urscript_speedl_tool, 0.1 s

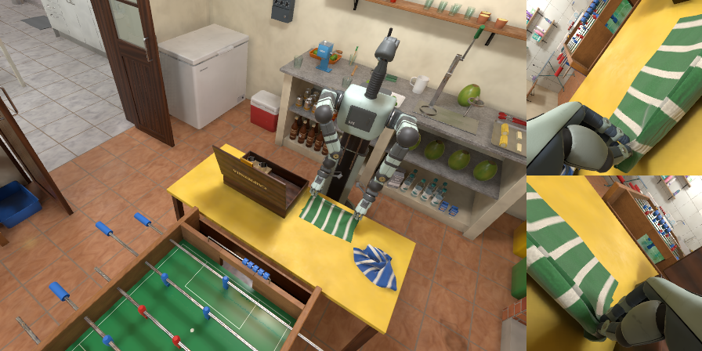R 398 1215 1070, 0 100 1, -58 0 -81, 0, tips 12 31 105, 15 40 105, 3 42 105, -11 38 102. L 596 1213 929, 1 100 0, 59 -1 81, 0, tips 13 -32 105, 19 -43 106, 4 -42 105, -11 -39 103. Base. Camera 1281, 6 71 70, 100 -8 0

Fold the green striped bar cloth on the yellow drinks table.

speedl(in_tool([-0.001, -0.125, 0.094, 0.00, 0.00, 0.00]), a=5) # right
rq_move(255) # right
set_thumb([0.000, 0.000, 0.000]) # right
set_index([0.000, 0.000, 0.000]) # right
set_middle([0.000, 0.000, 0.000]) # right
set_ring([0.000, 0.000, 0.000]) # right
speedl(in_tool([0.002, 0.130, 0.092, 0.00, 0.00, 0.00]), a=5) # left
rq_move(253) # left
set_thumb([0.000, 0.000, 0.000]) # left
set_index([0.000, 0.000, 0.000]) # left
set_middle([0.000, 0.000, 0.000]) # left
set_ring([0.000, 0.000, 0.000]) # left
set_base([0.000, 0.000, 0.00])
